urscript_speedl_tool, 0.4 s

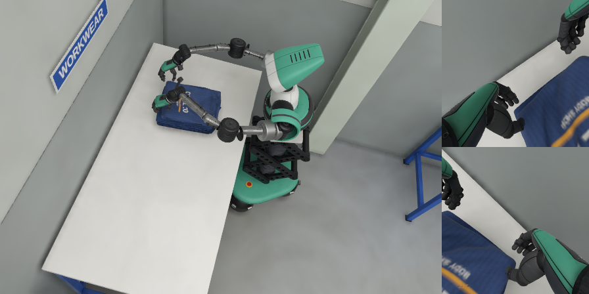R -104 1661 1463, 10 99 -7, -100 10 1, 38, tips 15 22 124, 21 74 125, 4 75 125, -13 75 122, -27 77 109. L -116 1670 1259, 11 99 6, 97 -10 -22, 34, tips 16 -24 123, 21 -72 125, 4 -75 125, -13 -75 122, -28 -77 109. Base. Camera 2623, 10 85 52, 99 -12 0

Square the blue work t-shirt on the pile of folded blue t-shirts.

speedl(in_tool([-0.003, 0.018, 0.061, 0.04, 0.01, 0.00]), a=5) # right
rq_move(150) # right
set_thumb([0.001, -0.013, 0.002]) # right
set_index([0.000, 0.000, 0.000]) # right
set_middle([0.000, 0.000, 0.000]) # right
set_ring([0.000, 0.000, 0.000]) # right
set_little([0.000, 0.000, 0.000]) # right
speedl(in_tool([0.000, -0.009, 0.058, -0.05, 0.00, 0.01]), a=5) # left
rq_move(148) # left
set_thumb([-0.002, -0.001, 0.001]) # left
set_index([0.000, -0.001, -0.003]) # left
set_middle([0.000, 0.004, 0.001]) # left
set_ring([0.000, 0.000, 0.000]) # left
set_little([0.000, 0.000, 0.000]) # left
set_base([0.000, 0.000, 0.000])
